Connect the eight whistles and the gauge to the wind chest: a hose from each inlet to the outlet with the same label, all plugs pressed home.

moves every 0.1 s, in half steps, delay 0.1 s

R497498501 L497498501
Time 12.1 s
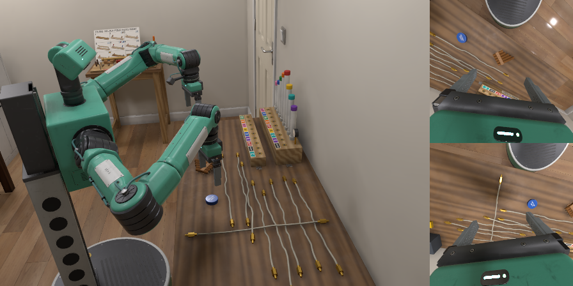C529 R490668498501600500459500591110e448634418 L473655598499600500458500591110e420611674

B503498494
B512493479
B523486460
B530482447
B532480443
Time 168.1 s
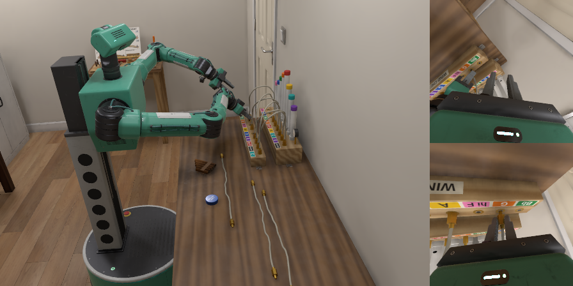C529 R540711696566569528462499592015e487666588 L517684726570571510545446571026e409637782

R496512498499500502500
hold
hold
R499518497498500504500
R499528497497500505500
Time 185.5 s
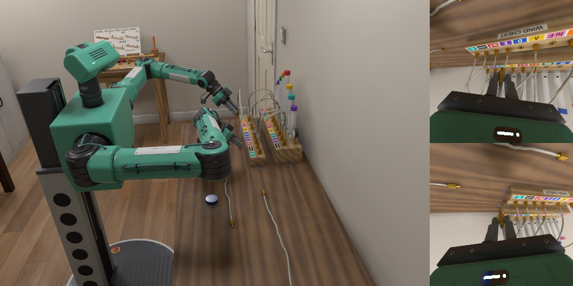C529 R520688582565571527461501592015e493639474 L520683650565571473539499592015e404640711

hold
hold
L498498499
hold
R499498497
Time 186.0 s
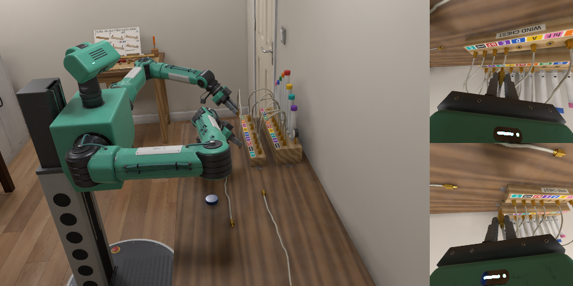C529 R520688583566570528461500592015e493640476 L520683651566571474539498592015e403640711

R499498493
hold
hold
hold
hold
B500505500
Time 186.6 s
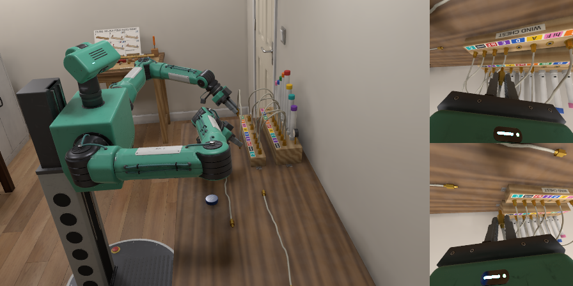C529 R520688583566570528461500592015e493640475 L520683651566571474539498592015e403640711

B500515500
L497498501 B500527500
L497500505498500499500 B500538501
B500548501
B500556501
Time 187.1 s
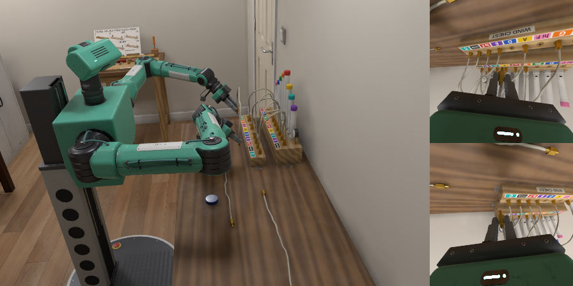C529 R520688592566570528461500592015e493640485 L520683661566571474538498592015e402640721

B500562501
B499566501
B499568501
B500569501
B500566501
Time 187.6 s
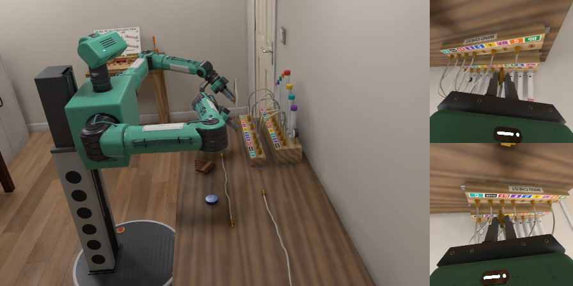C529 R518688626566570528461500592015e492640518 L518683694566570474538499592015e400641753

B500561501
B500554501
B500547501
B500537501
B500526501
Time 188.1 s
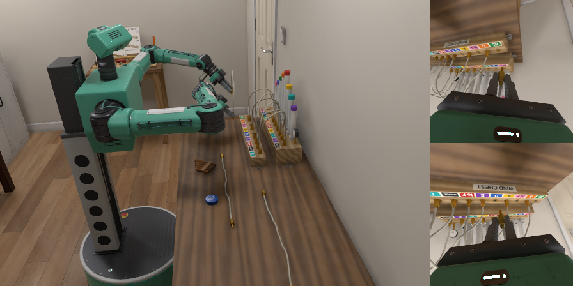C529 R516688657565570528461500592015e490640548 L516683725566570474538499593015e398640784

B500514501
hold
hold
hold
hold
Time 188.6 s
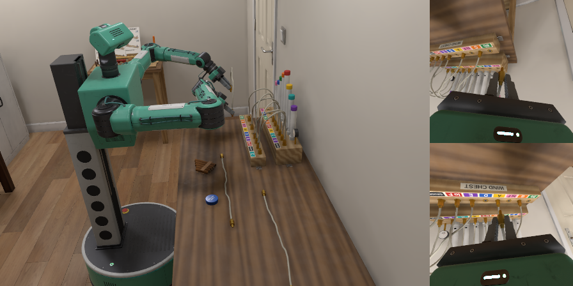C529 R516688664565570528460500592015e490640556 L516683732566570474538499593015e398640791

hold
R501500498 L526504489500506500500
R505500498 L558508476500514500500
R510504498 L590516466500522500500
R509506500 L610522463501524498500
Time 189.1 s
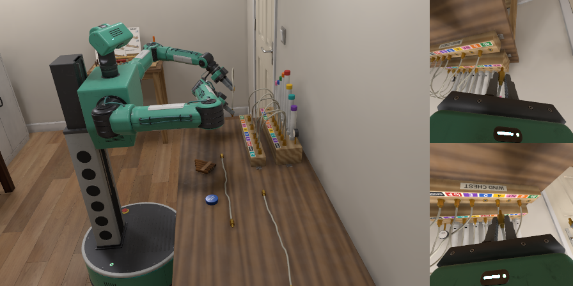C529 R516688664565570528460500592015e490640556 L521684730565570471542499591015e404639790

R508504502 L621524460501526498500e625488456
R510504503 L618522456501526498500e629498444
R511504501 L612520446501526498500e624510437
R511504501 L601522429501522498500
R509504500 L576520404501514498500
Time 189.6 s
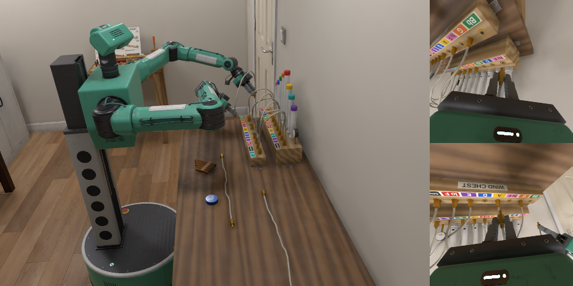C529 R520690665565570528460500592015e490641557 L551691720556571457562499578015e435638778

R506504501 L552518385500506500500e585508434
R506502501 L534516380e572496436
R504500500 L524518386e565492437
R504502500 L517524416
R503502499 L511526449
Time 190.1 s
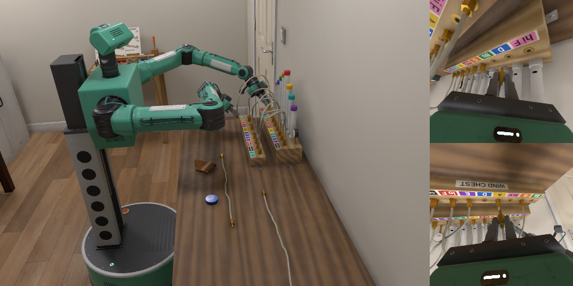C529 R522691665565570528460500592015e491642557 L566697693553571453567499574015e456638762

R500500500 L502516479
L498504492
hold
hold
hold
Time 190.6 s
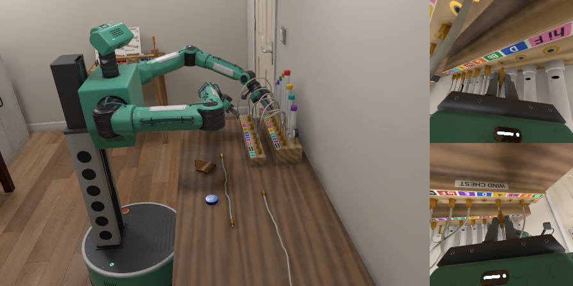C529 R523692666565570528460500592015e491643558 L567701686553571453567499574015e460639758

hold
L497498496
L497496494
hold
hold
hold
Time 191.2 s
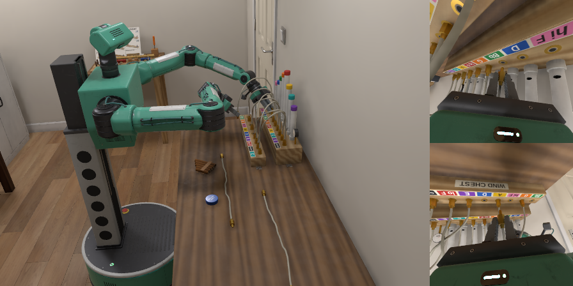C529 R523692666565570528460500592015e491643558 L567701686553571453567499574015e460639757

L496506498497500496500
L496514500
L496514500497500496500
L498508499
L497506496
L499506497
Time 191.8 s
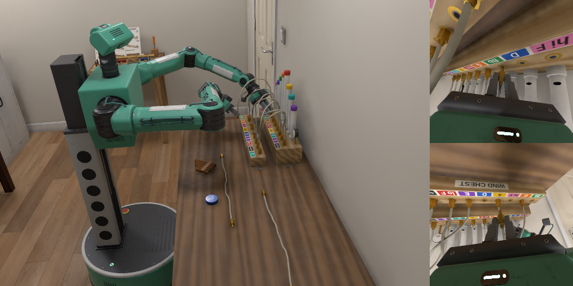C529 R523692666565570528460500592015e491643558 L567704686555569452567499574015e459642758

L497508496502500501500
L496512498
L496512498
hold
L498510499503500504500
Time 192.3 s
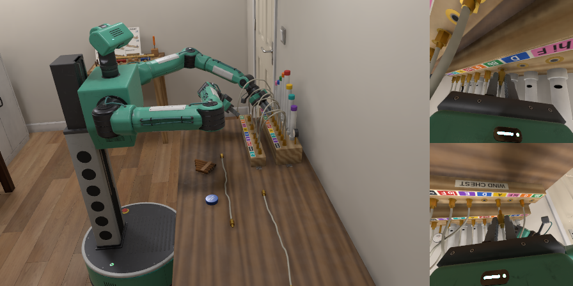C529 R523691666565570528460500592015e491643558 L567705686555568452567498574015e459643758

hold
hold
L498508499
L498516499504500502500
L498528499504500505500e508506489
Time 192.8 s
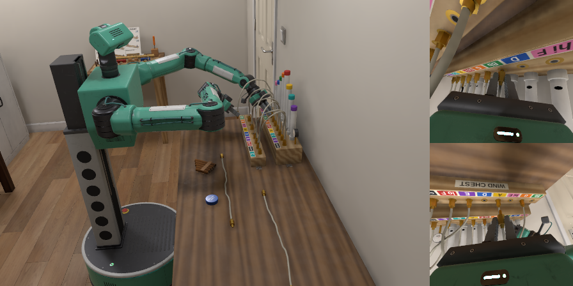C529 R523692666565570528460500592015e491643558 L567706686554569452567499574015e460643758

L498536499e512508486
R503500499500502500500 L497540501
R503500499 L497542501
L497540501505500507500
hold
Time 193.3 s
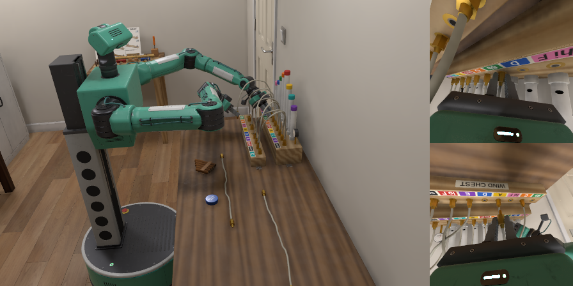C529 R523691666566570528461500592015e491643558 L567708686555568452567498574015e460643757

hold
hold
L497520501503500504500
L497510501500500500500
L498504499
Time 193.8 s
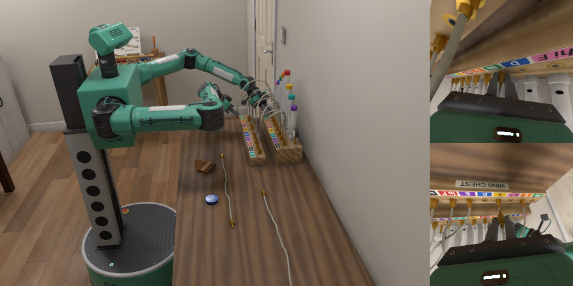C529 R523691666566570528461500592015e491643558 L567708686555568452567499574015e460643757

R498498499 L498502499502500501511
hold
L498500499
hold
L493492501
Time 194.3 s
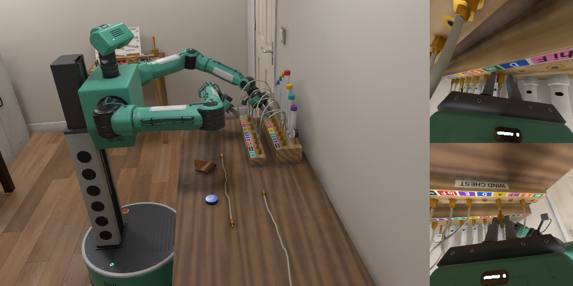C529 R523692666566570528461500592015e491643558 L567708686554569452567499574026e460644758

L484476509501500503500
L473460524504496505500
L479462543512482502500
L489476560520466497500e487424502
L497484569523456494500e492424494
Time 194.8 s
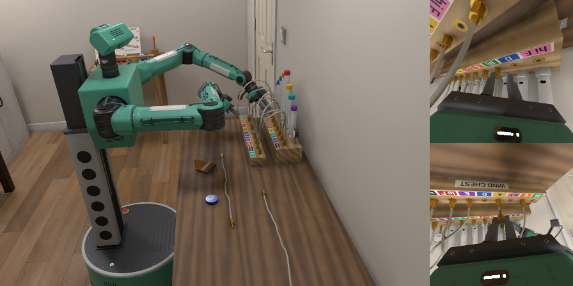C529 R523691666566570528461500592015e491643558 L563702693557572460561495579026e456637761

L500488572524454493500e496444491
L501490575524452493500e500470491
L500488581527452492500e503490495
L497484596526466493500e486514518
L491482611524484497500e468516535
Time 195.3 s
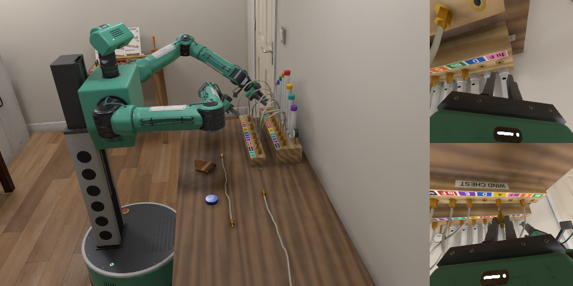C529 R523691666566570528461500592015e491643558 L564699713570572503524473593026e454624761

L476482618522500501500
L457476606521512502500e434508556
L423472572519516503500e416512564
R499498502 L395468540517518502500e403506564
R501502523 L381466516515518501500e400502556
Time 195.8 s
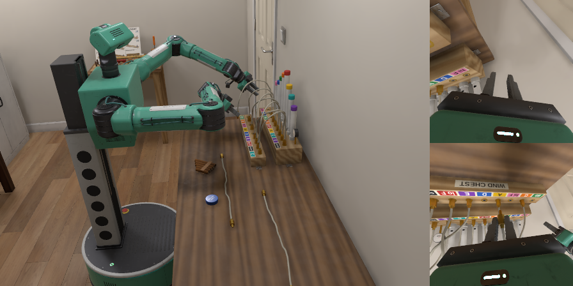C529 R523692666566570528461500592015e491643558 L552694738570571512529456585026e438627774

R506510553 L377468510514518503500e396510551
R510516587 L381470507514518503500e396534547
R514520609 L387472508512516502500
R516520619e489522619 L410476507510512503500
R518522616e482520619 L438482501508510502500
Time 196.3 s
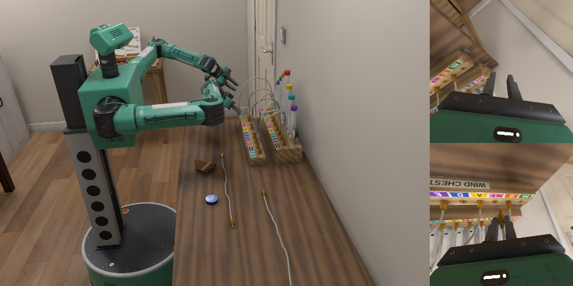C529 R526696686566571527461500592015e491646574 L522686741570570510542447574026e410633788

R522524595e479520600 L469492495
R530528572503500499500e479526582 L488498496
R538528547
R540530530
R540530519
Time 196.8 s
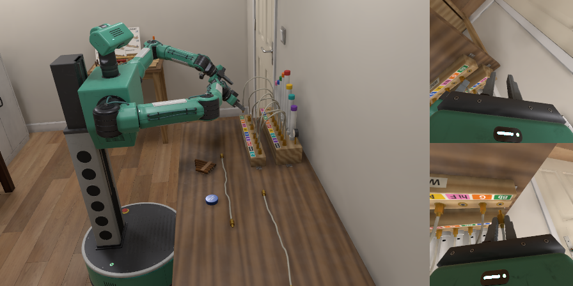C529 R533703706566570528462500592015e486651598 L516684742570571510545446571026e403635790

R534524513
R521512507
R506502501
hold
hold
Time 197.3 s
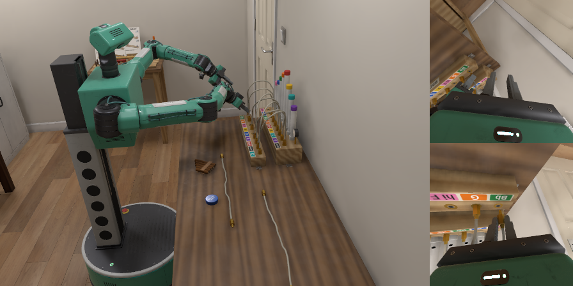C529 R539707709566570528461500592015e484655603 L516685742570571510545446571026e403636790

hold
hold
R497506496
R498512495
R498512495
R498508495
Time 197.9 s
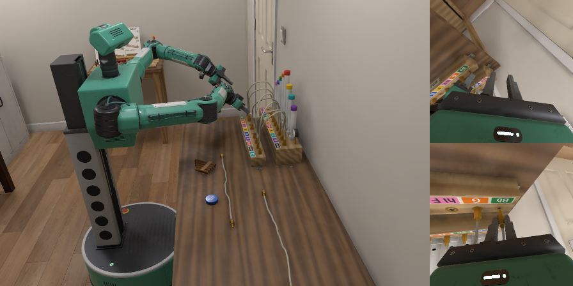C529 R539709709566570528461500592015e484656603 L516684742570571510545446571026e403636790

R497506496
R498506499
R498508499499500502500
R496512498
R497512496
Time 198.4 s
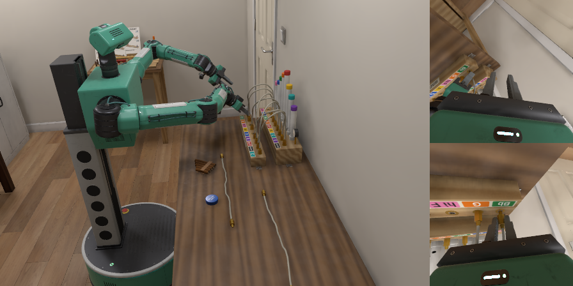C529 R539711708566570528461500592015e484657603 L516684741570571510545446571026e403635790

hold
R499510497
R499510497498500504500
Re497502510
hold
hold
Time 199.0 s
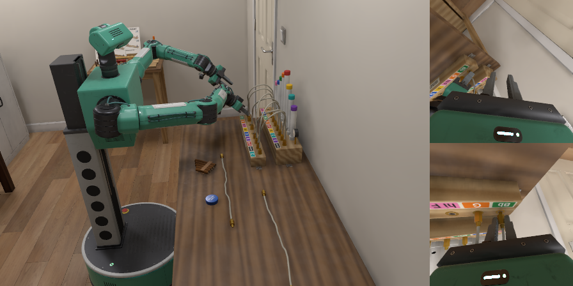C529 R539711708566570528461500592015e484658603 L516684741570571510545446571026e403635790

R499520497498500504500
R499530497497500505500
R499534497499500506500
R499538497
R499538497496500507500
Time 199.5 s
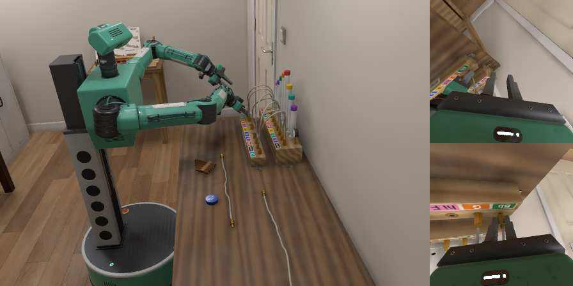C529 R539712708566570528461499592015e483658603 L516684741570570510545445571026e403635790

hold
hold
hold
R499516497498500504500
R499508497500500500500
R499502497
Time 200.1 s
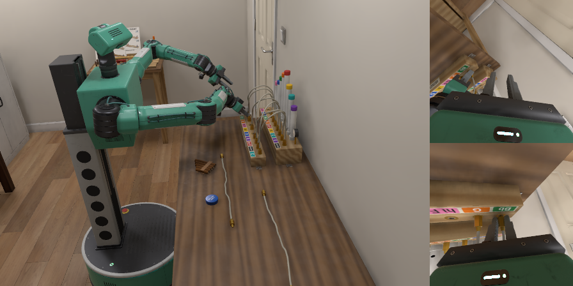C529 R539714708566570528461500592015e483659603 L516684741570571510545446571026e403635790

R499500497500500500510
R499500497500500500509e499494506
hold
hold
R498494499
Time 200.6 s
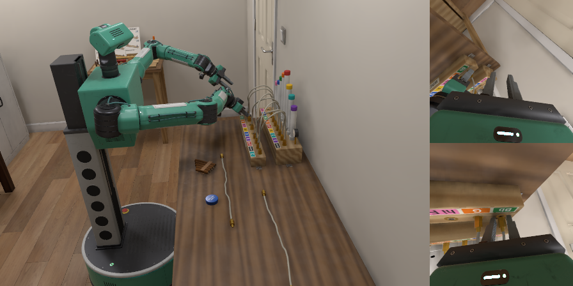C529 R540714708566570528461500592024e483658603 L516685742570571510545446571026e403636790

R501478498
R503462499
R504464500
R506476501
hold
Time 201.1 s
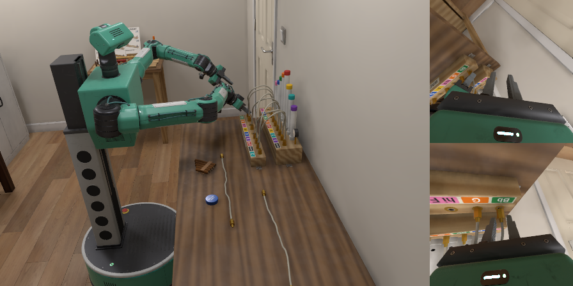C529 R540709709566570528461500592024e484656603 L516684742570571510545446571026e403635790

R500494500500500500483
hold
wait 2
R497498496
R497504496
R497510496
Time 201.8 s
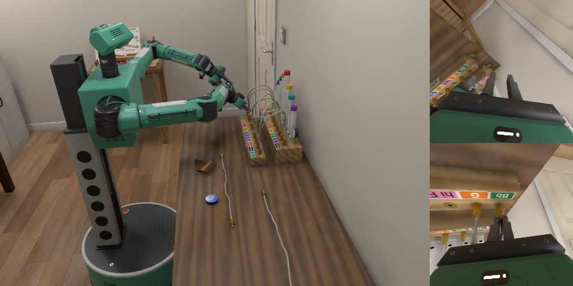C529 R541707709566570528461500592008e484655603 L516684742570571510545446571026e403635790

R496520498499500502500
R496528498498500504500
R496536498499500506500
R496542498498500508500
R497548496
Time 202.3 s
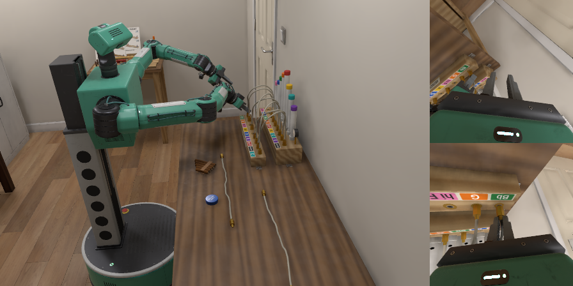C529 R541708709566569529461499592008e483656603 L516684741570570510545446571026e403635790

R499552497496500507500
hold
R499546497
hold
hold
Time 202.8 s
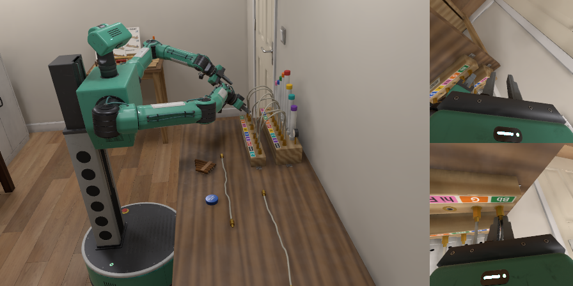C529 R541709709566569529461499592008e483657604 L516684741570570510545445571026e403635790

R499530497497500505500e497506510
R501514498499500502500e499498502
R501506498
R501502498498500504518
hold
R499502497
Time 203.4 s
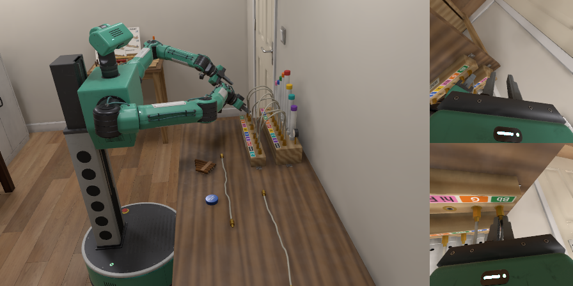C529 R541709709566569528461500592014e484656603 L516685742570571510545446571026e403636790

R496496498502500501500
R493490496 L496496495
R475474487 L496500486503502504500
R456454477 L495502475505504507500
R443438458496498503500e518458453 L494504460509504509500
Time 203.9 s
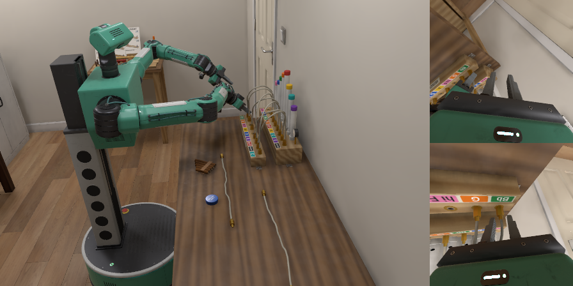C529 R539708708566570528461499592026e484655602 L516684741570571510546446571026e403635790

R438438442493496505500e519452442 L492504451511506513500
R447452413485490510500e523454422 L491506441514508516500
R459474385476484515500 L491508436516508517500
R472490365472480519500 L491508432517508518500
R476498358468478522500e510470392 L491506427517510520500
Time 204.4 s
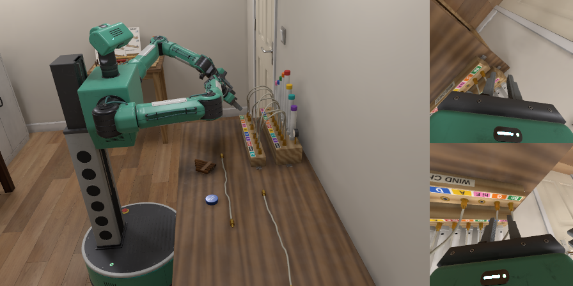C529 R526696691559576525455506589026e490644584 L515686728561578514556445562026e416628785

R480504354468476522500e503470388 L487508425517510520500
R480504354468476522500e496474392 L487508425517510520500
R481504356468478522500e491480398 L489508426518510521500
R481504356467478523500e486480407 L489508426517510523500
R481502356467478523500e482482414 L487508425517510523500
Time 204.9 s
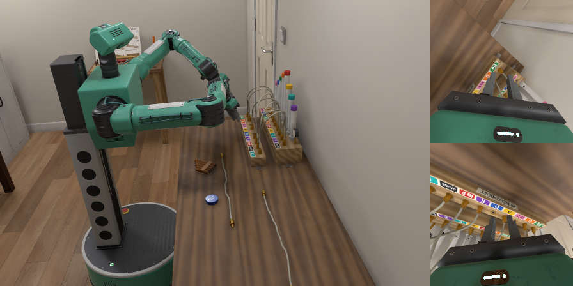C529 R521696654540591512436518575026e490637555 L513689710548585521571448548026e437618773

R482502359468478522500e479484416 L488508424518510521500
R482500359469478520500e475482419 L488506424518510521500
R484502360469478520500 L488508424518510521500
R483500362469478520500 L488508421517510523500e568480405
R484500365471478521500 L488506421517510523500
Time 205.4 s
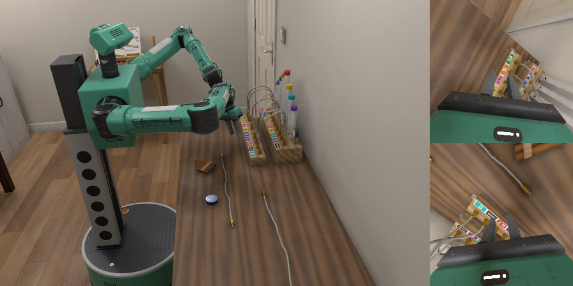C529 R517697618523597492420523555026e484632532 L510691690533589532584457533026e456611753

R484498365471480521500 L489504422518510521500
R484498365469480520500e467490439 L488506421519512524500
R485498370469480520500e467488446 L488508421519512524500
R487498371471480521500e465488447 L489506422517510523500
R487498371472480519500e461492445 L488506419518510521500
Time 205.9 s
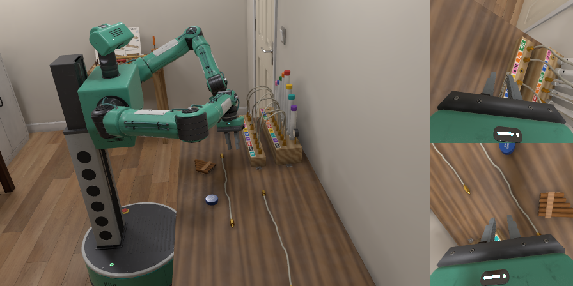C529 R513697584509595470408519533026e475630515 L508693670518588544594472518026e471609727

R486496373470480518500e463494451 L488504419520512522500
R484494376470480518500e464496456 L488504421519512524500
R488494378473482517500e461498454 L490506425517510523500
R488496385475482516500e460498456 L492504434517510520500
R488494394475484516500e465498463 L491504443514508516500e504508412
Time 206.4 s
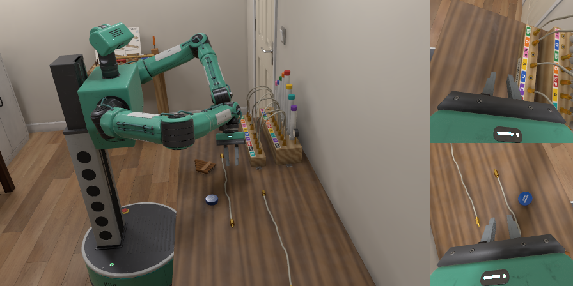C529 R510696551501586448401509513026e464628501 L505695649505582558599490506026e479613699

R491494418480486512500e475498475 L492502460510506512500e497498428
R494494443485490508500 L494500472505504507500e496496448
R497496471 L497500489503502504500e498500474
hold
hold
